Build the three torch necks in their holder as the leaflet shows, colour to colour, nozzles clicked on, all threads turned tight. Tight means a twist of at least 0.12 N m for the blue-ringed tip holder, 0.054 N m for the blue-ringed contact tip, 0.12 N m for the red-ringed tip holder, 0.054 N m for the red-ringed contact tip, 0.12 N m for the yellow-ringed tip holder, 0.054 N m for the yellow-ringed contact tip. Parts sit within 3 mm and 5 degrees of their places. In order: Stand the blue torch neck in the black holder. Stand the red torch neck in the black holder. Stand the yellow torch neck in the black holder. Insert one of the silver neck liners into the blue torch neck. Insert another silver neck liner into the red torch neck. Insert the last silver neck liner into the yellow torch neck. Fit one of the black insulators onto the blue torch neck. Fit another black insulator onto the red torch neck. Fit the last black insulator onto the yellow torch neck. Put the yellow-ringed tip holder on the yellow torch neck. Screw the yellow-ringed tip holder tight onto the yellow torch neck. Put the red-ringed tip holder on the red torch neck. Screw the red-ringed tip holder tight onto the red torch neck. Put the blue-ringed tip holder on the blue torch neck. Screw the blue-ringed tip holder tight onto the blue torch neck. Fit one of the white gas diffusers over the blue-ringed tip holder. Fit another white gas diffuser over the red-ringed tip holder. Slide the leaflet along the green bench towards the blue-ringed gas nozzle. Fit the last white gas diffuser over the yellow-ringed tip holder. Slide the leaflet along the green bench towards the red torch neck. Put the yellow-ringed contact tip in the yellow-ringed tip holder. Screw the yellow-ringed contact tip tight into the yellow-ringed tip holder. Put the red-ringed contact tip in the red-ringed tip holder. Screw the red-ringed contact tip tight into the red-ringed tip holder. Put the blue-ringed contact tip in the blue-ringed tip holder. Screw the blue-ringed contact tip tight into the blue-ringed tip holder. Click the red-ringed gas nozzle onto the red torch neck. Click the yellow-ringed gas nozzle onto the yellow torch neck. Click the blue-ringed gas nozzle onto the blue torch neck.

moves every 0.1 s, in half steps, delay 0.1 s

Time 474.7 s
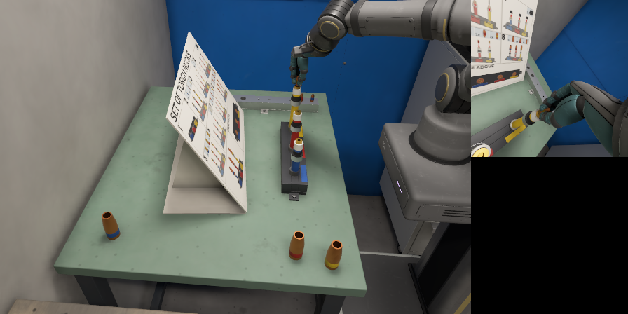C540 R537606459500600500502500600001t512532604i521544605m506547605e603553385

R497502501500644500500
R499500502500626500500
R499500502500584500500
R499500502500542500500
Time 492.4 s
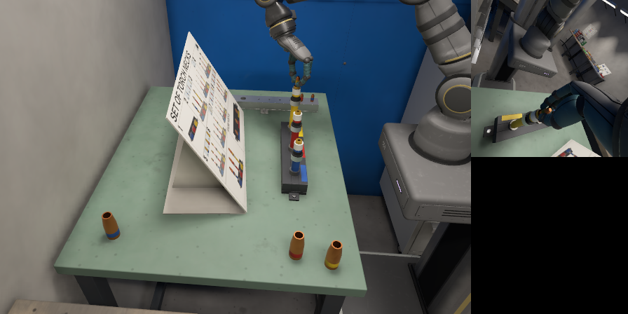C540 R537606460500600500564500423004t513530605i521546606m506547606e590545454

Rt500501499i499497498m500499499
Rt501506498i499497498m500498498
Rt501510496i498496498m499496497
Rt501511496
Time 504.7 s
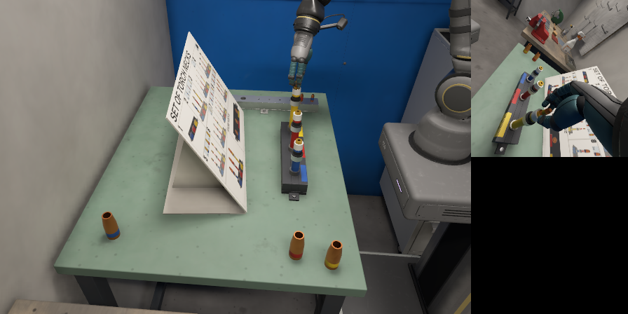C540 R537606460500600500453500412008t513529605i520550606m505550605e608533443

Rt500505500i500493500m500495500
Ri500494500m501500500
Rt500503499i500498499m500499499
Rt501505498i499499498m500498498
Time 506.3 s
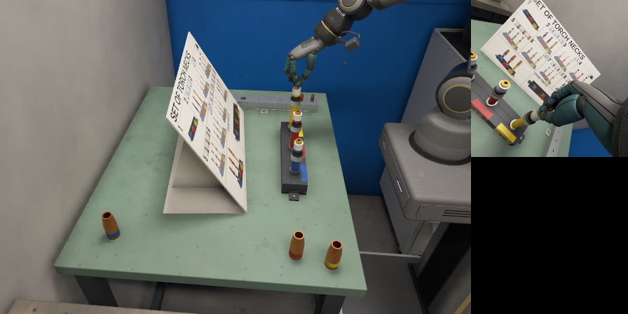C540 R537606460500600500400500506000t512533604i520542605m505549607e627530425

hold
hold
R498502499512500500500t501504499m500495498
R496504498526500498500t500502499m500498499
R497504496549500497500t500499500m500501500e511506454
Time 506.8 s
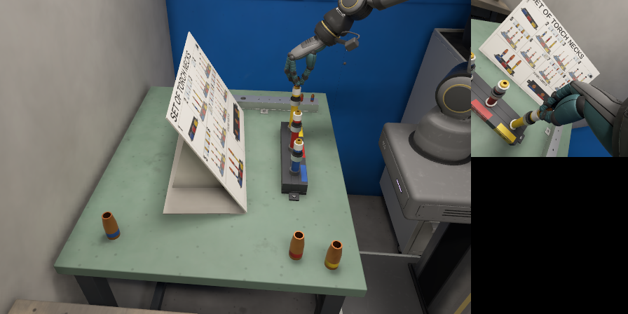C540 R537606460500600505400500506001t512533605i520542605m505549607e627530424

R498504492568500496500i500502500m500501500
R497502489584500496500t500498500i500503500m500502500
R496502486593500496500t500497500i500504500
R495506488593500496500t500495500i501508500m500504499
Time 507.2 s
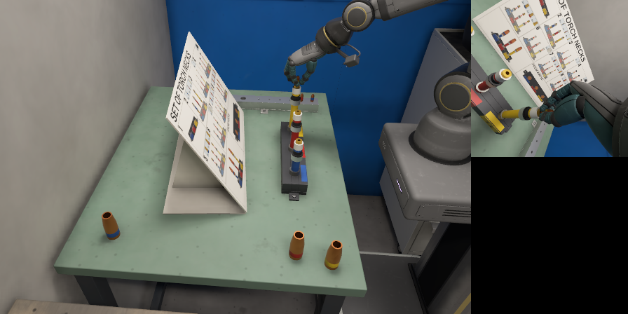C540 R537606460502592540400500506004t512531605i520544605m505552607e628533409

R497512489590500494500t500491500i500512501m500507499
R498516495579500493500m500505499
R499514497569500494500m500502499
R500512500557500495500i500502500
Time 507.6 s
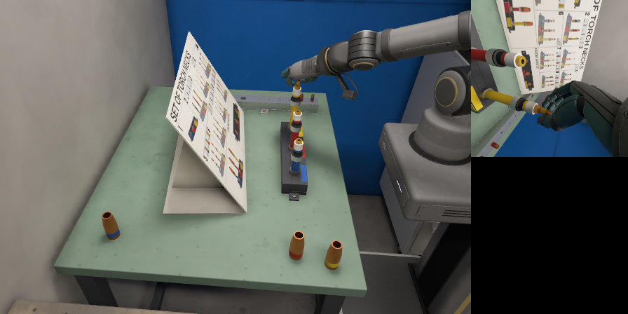C540 R537606459504557582400499506022t512522605i520556606m505557606e623552380

R500508500546500495500
R500506500533500498500
R499504502523500499500
hold
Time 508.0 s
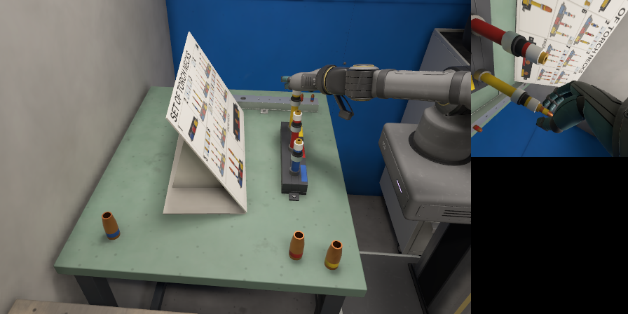C540 R537607459505537593400500506022t512522605i520556605m505557605e621569369

hold
hold
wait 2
Rt501504500i500497500m500497500
Rt501506500i500495500m500495500
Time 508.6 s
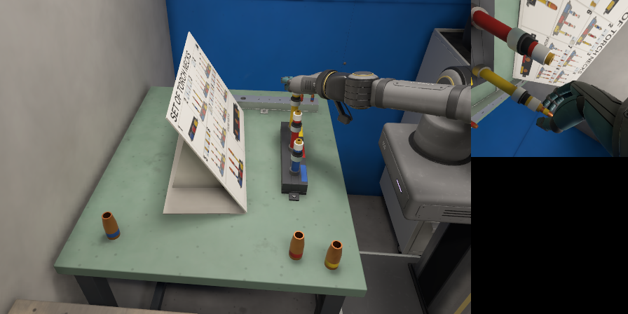C540 R537607460505535594400500506021t512522605i520556605m505556605e621571369

Rt500506500i500495500m500495500
Rt500505500i500494500m500495500
Rt500505500i500494500m500495500
Rt500505500i500494500m500495500
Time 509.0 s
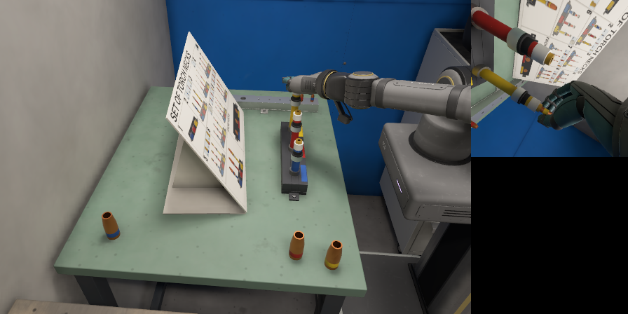C540 R537607459505535594400500506009t513529605i520550606m505550605e621571369

Rt500501500i500500499m500495500
R499500502t500500499m500495500
R499500502501500498500m500495500
Rt502519493i498489497m500494496
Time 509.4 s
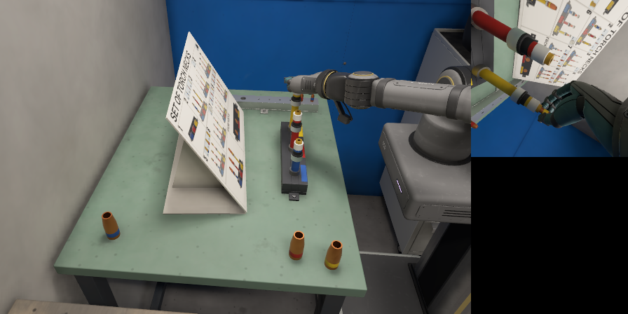C540 R537607459505534594400500506006t513528605i520550605m505545606e621571369

Rt504534484i496482494m499488492
Rt506541474i495477489m498484487
Rt505533478i497478488m499486490
R496500491t504529480i498477487
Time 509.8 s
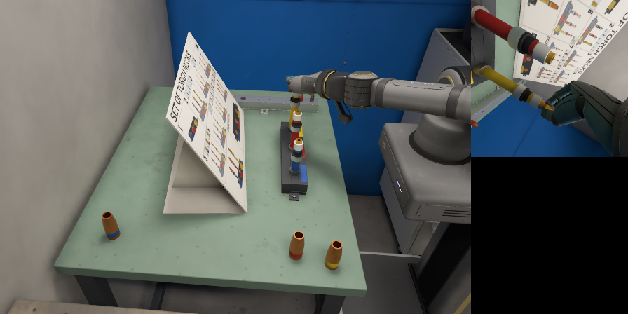C540 R538607460506534594400500506000t514541601i519546605m504537600e621571369

R494500481t504527482m499492495
R494500474t504528481
R492500468500502500500
R487500470500522500500t505530478i496479489m499491494e486524492
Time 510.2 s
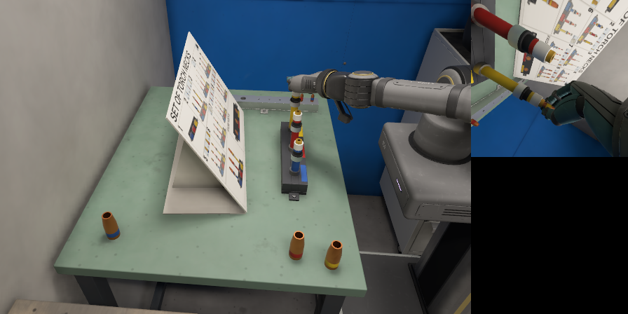C540 R538606460507534594400500507000t514540602i520546605m505537600e622571368

R481502472500546500500e451532494
R475502475500566500500e418522503
R471502478500574500500e396506519
R469500481500576500500e386496534
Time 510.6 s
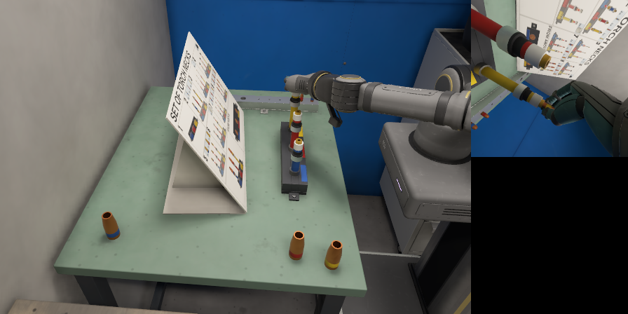C540 R538607459536534587408500539000t514540602i519546605m504537600e610575369

R467500485500576500500e377492549
R467500489500576500500e373502561
R467500493500578500500e373506574
R469500499500578500500e375514587
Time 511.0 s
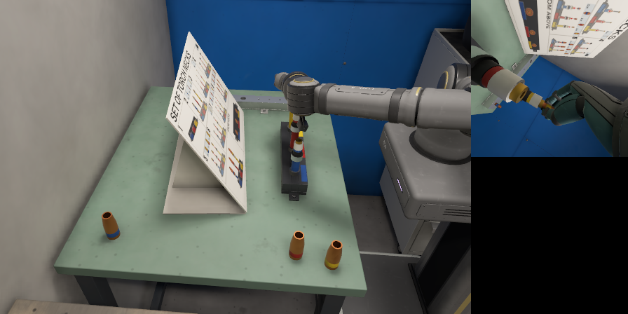C540 R537607459570534562434500575000t513539602i519545605m504536600e591574377

R468500501500574500500e385520594
R470502500500552500500
hold
Rt506533477
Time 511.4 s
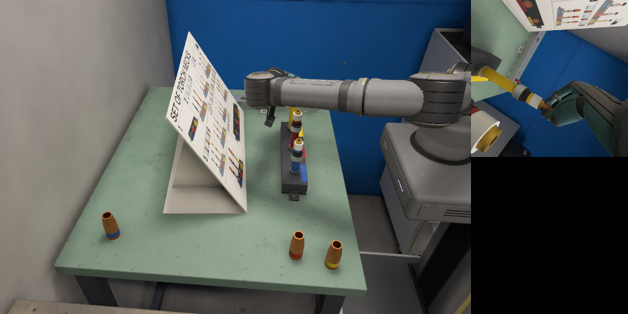C540 R537607459587534535463499593000t513538602i519544604m504535600e577577389

hold
hold
R486500501t504526484i498485493m499495496
R496500507t501510496i499495498m500498499
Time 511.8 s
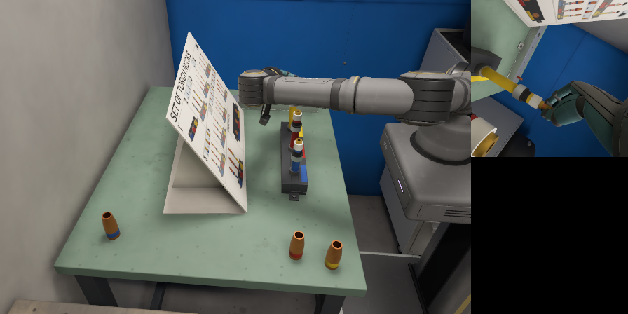C540 R537607459587534535463499593000t513538602i517544604m505535600e577577389

R499500506t500499500i500501500m500501500
R499500506i501502500
Rt499498500m500502500
Rt499498500i500502500m500503500
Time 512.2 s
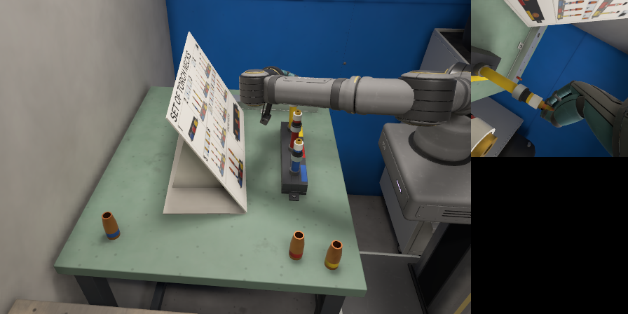C540 R537607459587534535463500593000t514536603i518546605m504536600e578576388

Rt499494500i500506500m500510502
Rt499486501i501510500m501516504
Rt499485501i501508501m501516505
Ri501505501m501511503
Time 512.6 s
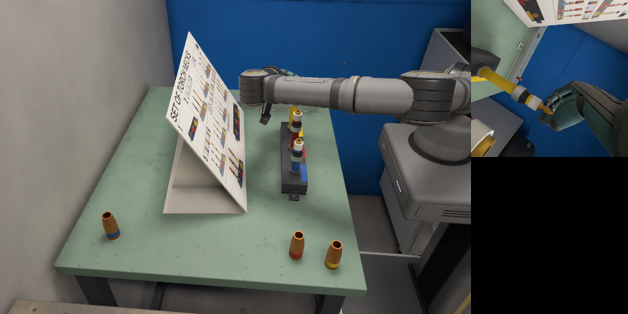C540 R537607459587534535463500593018t513522604i519555605m505552604e577576388

Rt500497501m500506502
R499488502i501501500
R499474502m500502501
R499458502
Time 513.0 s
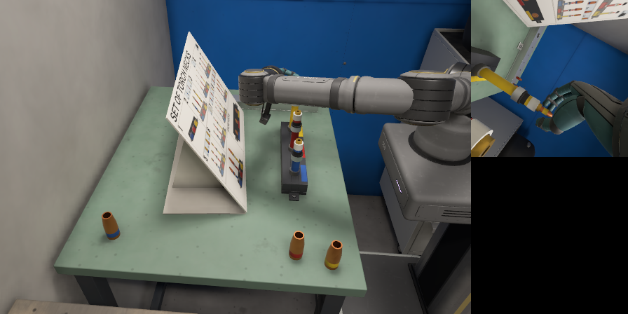C540 R537604459587534535463500593022t513521605i520557605m505556605e578575388

R502452501t500501500
R502454501
R502464501
R499476502
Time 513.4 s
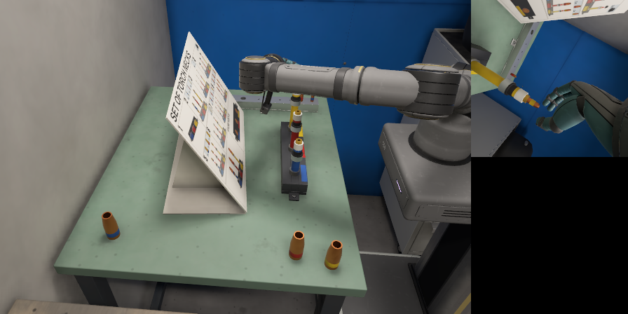C540 R537598459587534535463500593022t513522605i520557605m505556605e579573389

hold
R499494502
hold
R501498503
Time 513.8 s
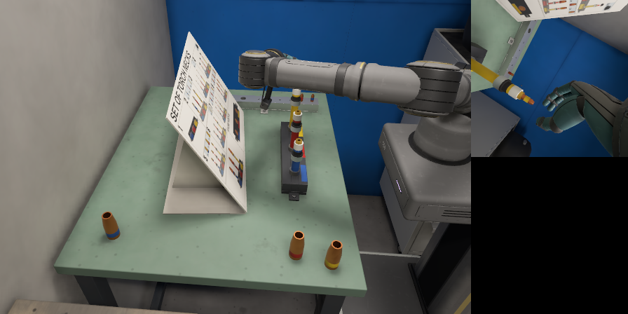C540 R537596459587534535463500593022t513522605i520557605m505556605e579572389

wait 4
R501500503
hold
hold
R504496514496490507500t500501500m500499500
R511494526491478516500t500506499i499497499m500497499
R518496542485458528500t500502500i500498500m500498500
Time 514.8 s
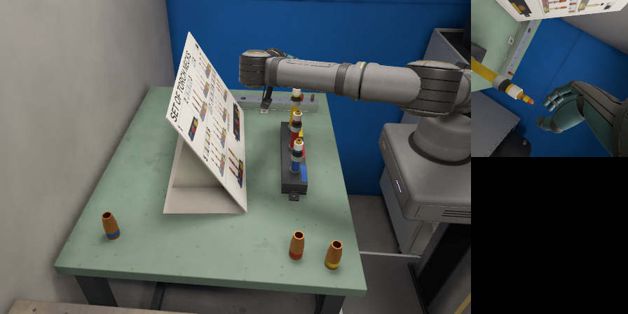C540 R537596460586536537460500592021t513522605i520557605m505556605e581570388

R524504552475442537500t500506499i500497500m500497499
R528514561467428544500t500499500i500500501m500501500
R532522567457420545500m500501500
R532530572450416541500
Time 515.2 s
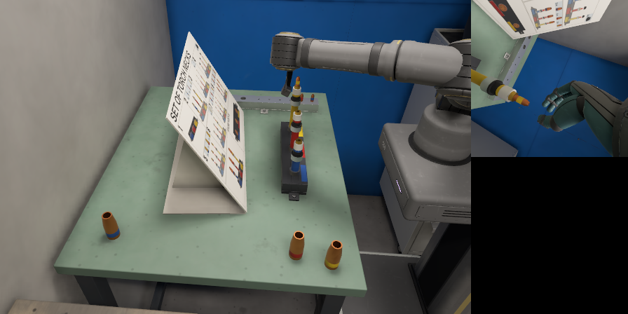C540 R540598471556561556429500570016t513525604i520555606m505554605e599554385

R532534572449416536500
R527538563453428527500
R521536550461444517500
R515532540466454511500e559446630
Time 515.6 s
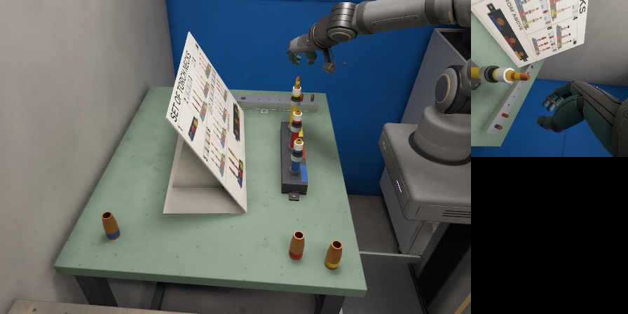C540 R544604481519583552406500534018t513524604i520555606m505555605e618535405

R513526539470460509500e547464619
R514528542469460506500e534478609
R516532545470460502500
R516536545469456499500
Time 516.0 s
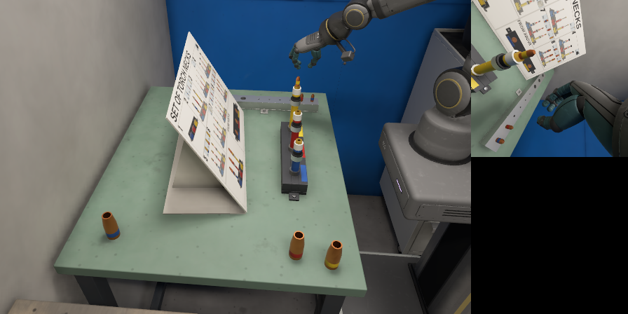C540 R546608486506591541401500515018t513524604i520555606m505555605e625530424

R513536548466454500500
R513546552462446500500
R513556560456440497500
R513568560460442494500
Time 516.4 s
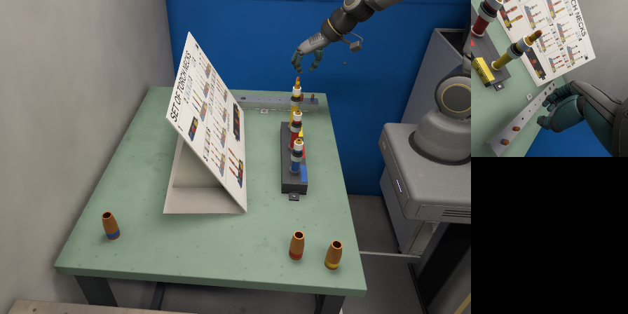C540 R548616494498598518402501482018t513524604i520555606m505555605e616531439

R513574555465450493500
R510574540476466494500
R507568524484478496500
R502556513
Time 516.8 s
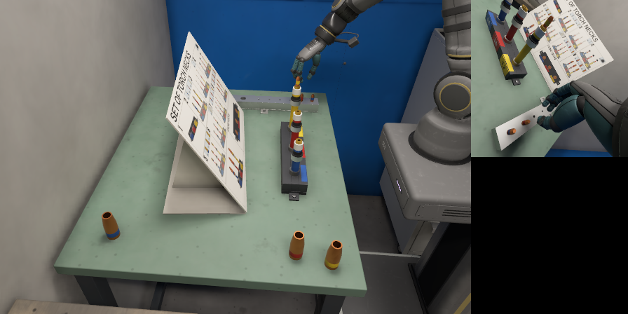C540 R550627500499600502408500461018t513524604i520555606m505555605e605539456

R502540505496496498500
R499524502
hold
hold
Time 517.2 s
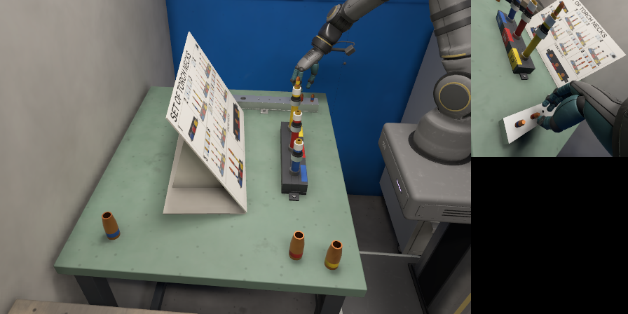C540 R550634501500600500409500458018t513524604i520555606m505555605e603542460

hold
R500500500
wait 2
R498516499
R496532500
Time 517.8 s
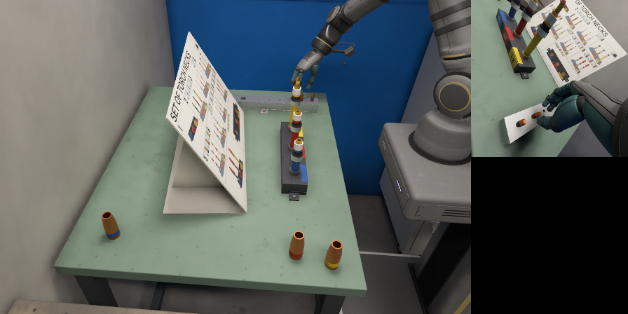C540 R550634501500600500409500458018t513524604i520555606m505555605e603542460

R496540500
R497536501
R500522500503500499500
hold
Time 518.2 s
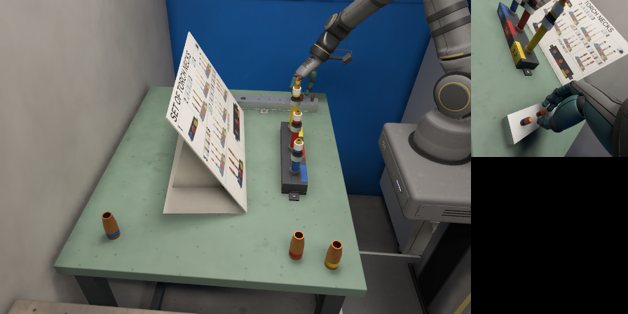C540 R550641501500600500409500458018t513524604i520555606m505555605e602544462

hold
R497500501500500500500
hold
hold
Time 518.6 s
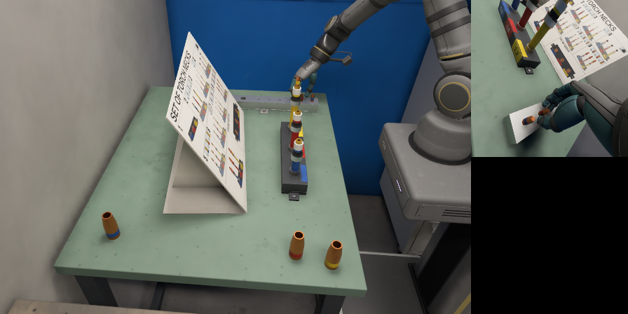C540 R550641502500600500409500458018t513524604i520555606m505555605e601544462

R500500500
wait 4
R498500499
hold
hold
Rt500504500i500493499m500496500
hold
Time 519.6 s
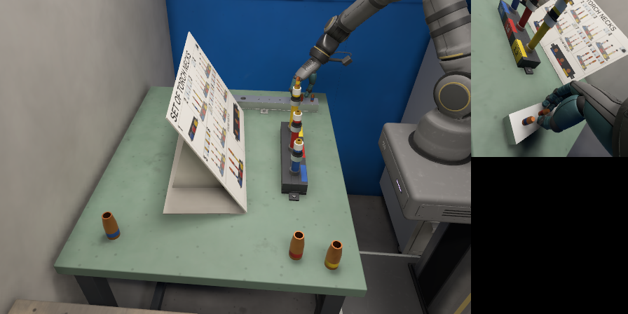C540 R550641501500600500409500458016t513525604i520553606m505554605e601544463

Rt500504500m500496500
Rt500504500i500495500m500495500
hold
Rt500504500i500496500m500495500
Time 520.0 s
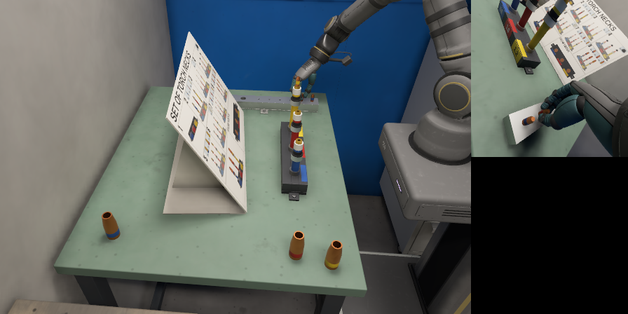C540 R550641501500600500409500458005t513529604i520546606m505548605e601544463

Rt500499500i500498500m500495500
Rt500501499m500499499
Rt500504499i499498499
hold
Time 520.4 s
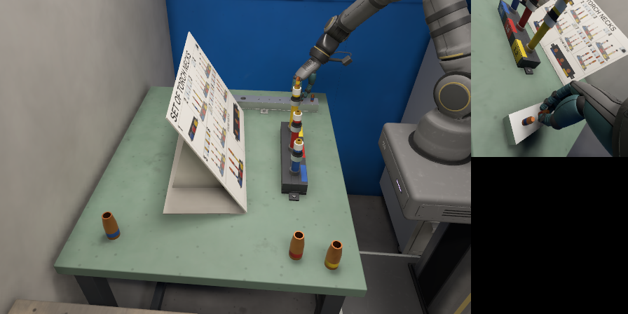C540 R550641501500600500409500458005t513529604i520545606m506547605e601544462

R500486500t500506499m500499500
R498464499m500498500
R499430497t501504499i500497499
R498398492500498500500m500497499
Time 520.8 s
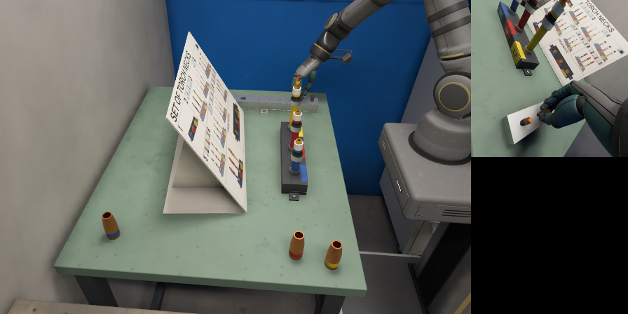C540 R550636501500600500409500458004t513531604i520546605m506548606e603542460

R498370483500490500500
R495352468500476500500
R493354451500458500500
R491366429498438499500
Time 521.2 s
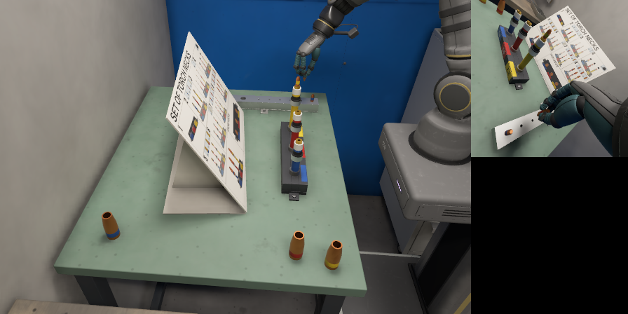C540 R549611496499600501416500445003t513530604i520545605m506547605e608536452

R490390415498420499500
R487416402498408499500
R487444398498402499500
R487466395499398497500
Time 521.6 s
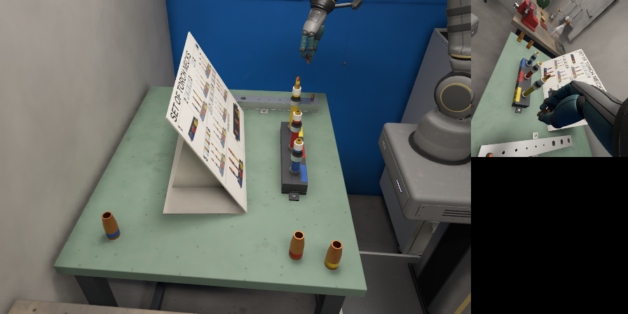C540 R547598482499600501447501415003t513530604i520545605m506547605e608535448

R485482394499396497500
R482494395498394499500
R479504395498396499500
R479514397498398499500
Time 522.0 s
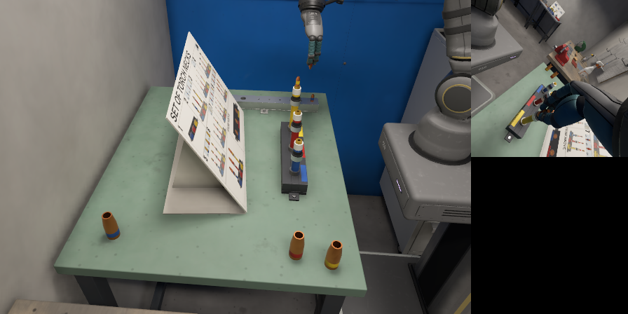C540 R544596463500600501512501401003t513530604i520545605m506547605e604536446

R477520401498402499500
R473524408498406499500
R472526417498416499500
R471526427500426500500
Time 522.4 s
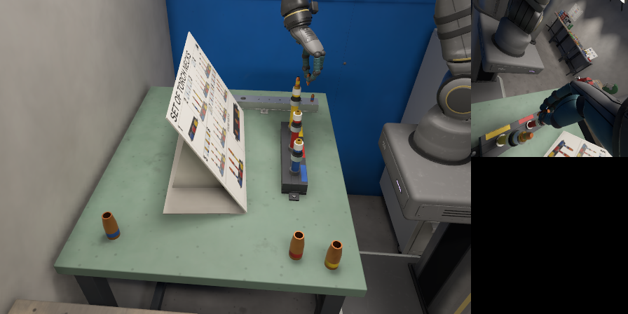C540 R540600447500600500560500420003t513530604i520545605m506547605e596539445

R473526437500440500500
R473524449500452500500
R476522460500464500500
R482520474500478500500
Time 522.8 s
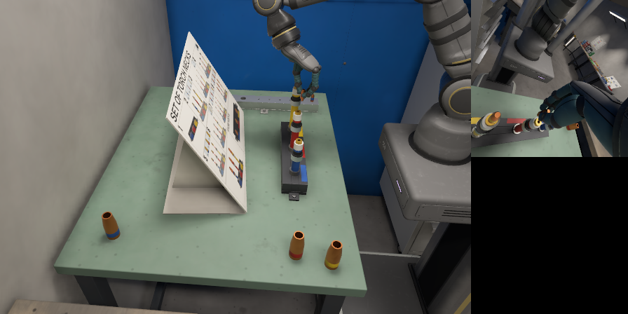C540 R536604439500600500580500440003t513530604i520545605m506547605e589542443

R488516484
R494510494500496500500
hold
hold
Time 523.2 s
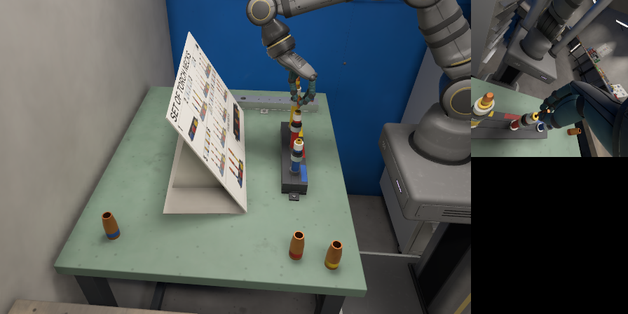C540 R535606437500600500582500442003t513530604i520545605m506547605e587543443

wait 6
R502506501496500500500
R502512501492500502500
R502514501
R501512503
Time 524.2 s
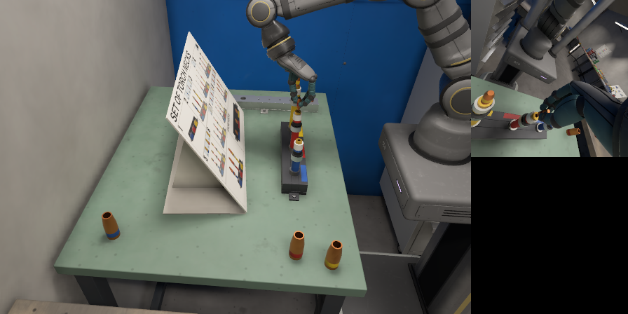C540 R535608437499600497582499442003t513530604i520545605m506547605e587543443

R499508502
R499506502
R500504500
Ri499499500m499497498
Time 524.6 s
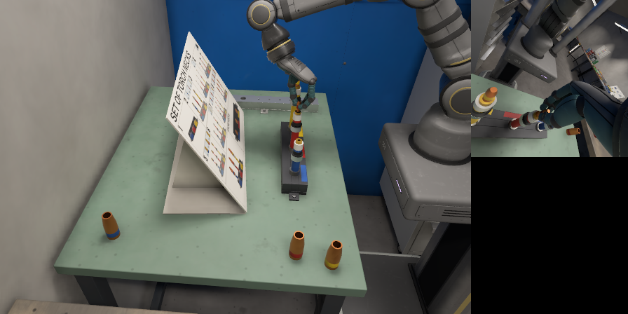C540 R535609437499600496582499442003t513530604i520545605m506547605e587544443

hold
R499502502
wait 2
R502502501500544500500
R502502501500588500500
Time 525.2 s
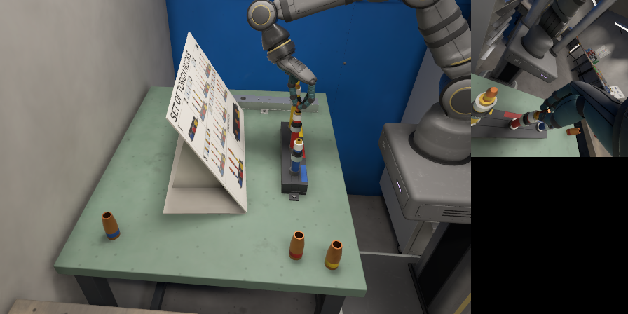C540 R535609437499600497580499439003t513530604i520545606m505547605e588543444

R502502501498626499500
R502500501497638501500
R500500500497640501500
R500500500499642502500
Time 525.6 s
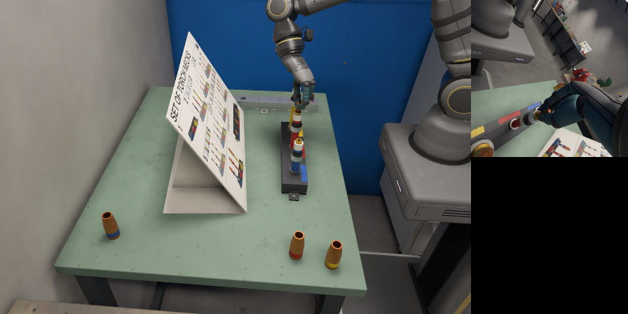C540 R535609437496600498509499400003t513530604i520545606m505547605e599536442

R500500500500642500500
R500500500500642500500
R500500500497640501500
R500500500499640502500t500504499m500498500
